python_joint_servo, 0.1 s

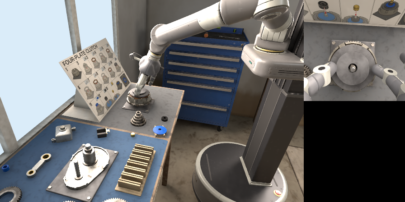R joints -64 68 -66 102 -88 -52 -100, 677 154 94, 33 -8 -94, -16 -99 2, 69, tips 0 -47 176, 30 94 176, 0 45 178, -30 94 176. Torso joints 820. Camera 548 1079 570, 6 -86 -51, -99 -10 4
arm.servo_j([-1.119, 1.183, -1.153, 1.777, -1.535, -0.905, -1.744])
arm.gripper.move(0.069)
arm.move_thumb(0.000, -0.047, 0.176)
arm.move_index(0.030, 0.094, 0.176)
arm.move_middle(0.000, 0.045, 0.178)
arm.move_ring(-0.030, 0.094, 0.176)
torso.move(0.820)

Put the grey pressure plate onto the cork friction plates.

arm.servo_j([-1.118, 1.184, -1.152, 1.777, -1.534, -0.904, -1.745])
arm.gripper.move(0.054)
arm.move_thumb(0.000, -0.035, 0.174)
arm.move_middle(0.000, 0.024, 0.174)
arm.move_ring(-0.030, 0.094, 0.177)
